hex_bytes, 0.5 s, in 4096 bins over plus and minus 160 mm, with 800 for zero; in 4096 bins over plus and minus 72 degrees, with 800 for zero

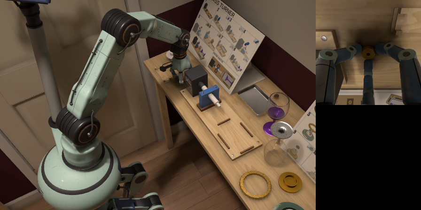R -23 1083 1080, -1 100 0, 6 0 100, 29, tips 0 -23 146, 20 12 146, -19 11 147. Base. Camera 1101, -10 75 65, 99 13 0

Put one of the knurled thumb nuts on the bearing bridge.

800800800800800800F388008018037E67ED8028087ED7F8800800800
